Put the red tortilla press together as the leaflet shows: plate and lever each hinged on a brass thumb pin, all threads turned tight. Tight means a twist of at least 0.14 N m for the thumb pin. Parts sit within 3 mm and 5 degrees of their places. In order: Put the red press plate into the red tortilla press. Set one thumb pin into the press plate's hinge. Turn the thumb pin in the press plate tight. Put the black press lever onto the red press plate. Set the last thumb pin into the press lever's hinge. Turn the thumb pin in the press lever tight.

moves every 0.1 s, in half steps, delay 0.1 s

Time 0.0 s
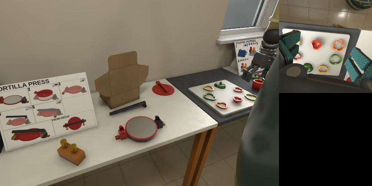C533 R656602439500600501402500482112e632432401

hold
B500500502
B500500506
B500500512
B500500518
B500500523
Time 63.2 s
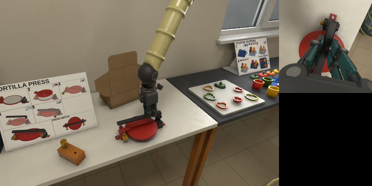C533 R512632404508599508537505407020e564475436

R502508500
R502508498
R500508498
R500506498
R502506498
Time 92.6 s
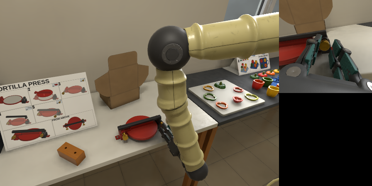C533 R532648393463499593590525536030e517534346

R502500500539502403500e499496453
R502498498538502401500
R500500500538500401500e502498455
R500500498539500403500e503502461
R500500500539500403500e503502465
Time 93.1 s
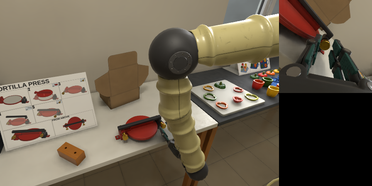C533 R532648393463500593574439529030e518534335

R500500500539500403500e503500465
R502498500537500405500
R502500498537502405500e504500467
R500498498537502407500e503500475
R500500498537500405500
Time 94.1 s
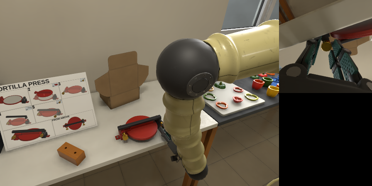C533 R531648393462500593420449467030e520535318

R498498502501502494500
R500498500475500562500e496498521
R504500501465500592500
R504500501462500599500e494498532
R504500501462500599500
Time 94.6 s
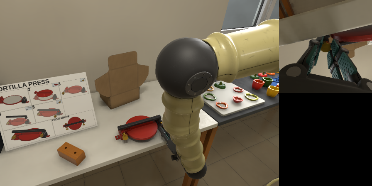C533 R531648394462500593425441470022e520535319

R504500501461500597500e494498534
R504500501459500597500
R504500501459502597500e495496536
R504500501461502597500e494498544
R504500501459502597500
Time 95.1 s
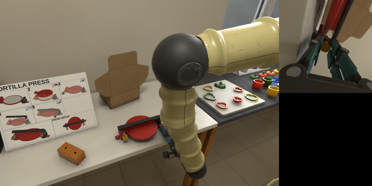C533 R531648394462499593513401504021e518534330

R504500501459500597500e496498544
R504500501461500597500
R504500501461502597500e497498547
R504500501459502597500
R504500501459500597500e499500549
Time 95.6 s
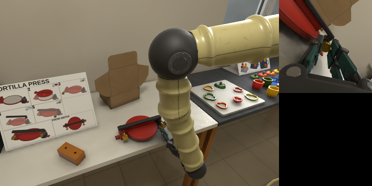C533 R531648394463499593583456533021e517533340

R504500501461500597500e500502555
R504500501460502599500e501500559
R504500501458502602500e503502558
R504500501458500602500e505506558
R504500501458502602500e506504566
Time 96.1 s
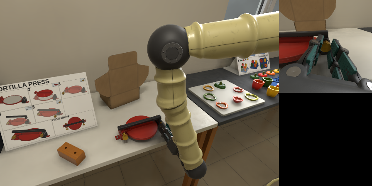C533 R531648394462500593584542534021e518534352

R504500501458502602500e509506568
R504500501458502602500e511508569
R504500501458502602500e513508571
R504500501457502604500e518514574
R504500501461502593500
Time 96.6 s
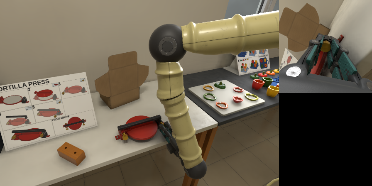C533 R531648394462499593501600501021e521537372

R504500501472502566500e506504521
R504500501485502538500e496496489
R502500502493500518500
hold
hold
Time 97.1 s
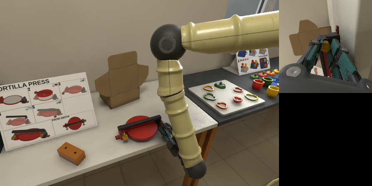C533 R531648394462500593460590484021e521537373

R500500502500500500500
hold
hold
hold
R500500502500500500510
R500500502500500500508
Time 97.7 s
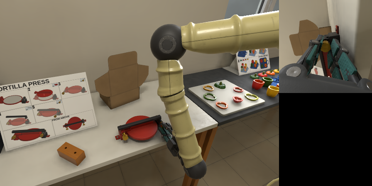C533 R531648394462500593460590484021e521537373

hold
hold
R503498495
R509498482498500502500e492496471
R514496469498500502512e486494439
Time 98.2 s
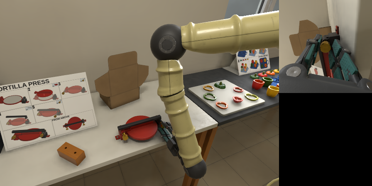C533 R531648394462500593460590484030e521537373

R518482454e483484410
R521464447500502500531e483466397
R519446452e484444393
R517440460500502500516e490438392
R512450467e496448405
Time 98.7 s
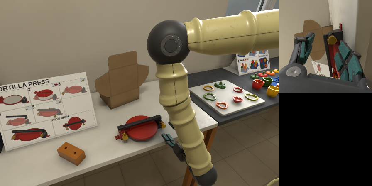C533 R536640382462500593459590483064e517526344

R508464478e501462429
R504482489e501478461
hold
hold
hold
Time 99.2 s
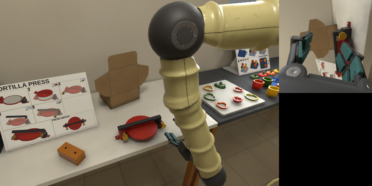C533 R538633378463500593459590484070e517521334

hold
hold
hold
hold
hold
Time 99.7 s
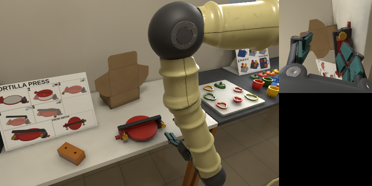C533 R538633378463500593459590484070e517521334

hold
hold
hold
hold
hold
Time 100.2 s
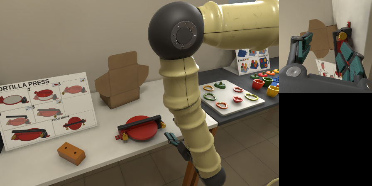C533 R538633378463500593459590484070e517521334

hold
hold
hold
hold
hold
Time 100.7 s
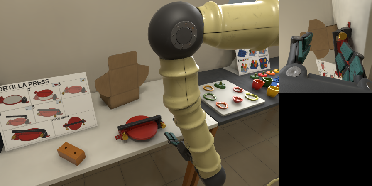C533 R538633378463500593459590484070e517521334

done
